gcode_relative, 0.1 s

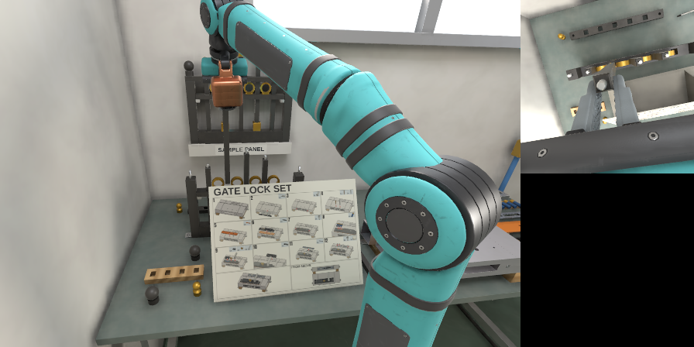R 632 50 456, 29 -11 -95, -35 -94 0, 16. Base. Camera -70 323 615, 78 -44 -44, -47 -88 3

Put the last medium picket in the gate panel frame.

G91 G1 X0.0 Y0.2 Z-7.0 A0.0 B0.0 C0.0 S6.0
